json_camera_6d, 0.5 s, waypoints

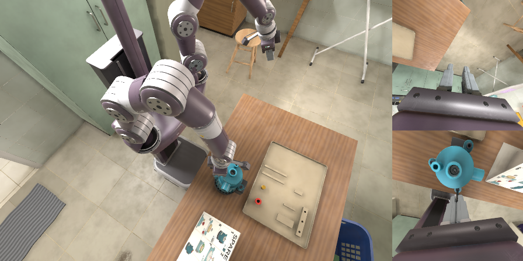R 91 160 737, 3 45 89, -9 89 -44, 5. L 343 -349 815, 46 32 83, 13 -95 29, 24. Base. Camera 1004, -3 -45 -89
{"right": {"position": [0.091, 0.160, 0.737], "rotation": [0.995, 0.067, -0.068, -0.090, 0.893, -0.441], "gripper": 0.005}, "left": {"position": [0.343, -0.349, 0.815], "rotation": [-0.880, 0.022, 0.474, 0.132, -0.948, 0.289], "gripper": 0.024}, "base": [0.000, 0.000, 0.000]}

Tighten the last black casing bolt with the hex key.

{"right": {"position": [0.092, 0.159, 0.736], "rotation": [0.991, 0.100, -0.088, -0.129, 0.889, -0.440], "gripper": 0.000}, "left": {"position": [0.343, -0.349, 0.815], "rotation": [-0.880, 0.022, 0.474, 0.132, -0.948, 0.289], "gripper": 0.024}, "base": [0.000, 0.000, 0.001]}
